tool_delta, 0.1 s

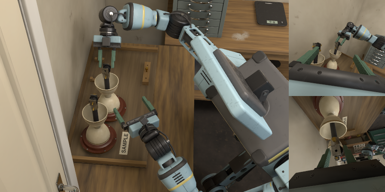R -148 1228 1231, -4 71 -70, 100 0 -5, 41. L -42 1200 987, -48 -3 88, 88 1 48, 110. Base. Camera 1523, 1 76 65, 100 -1 0

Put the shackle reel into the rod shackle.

R501503499500500500500 L500500500 B500500500
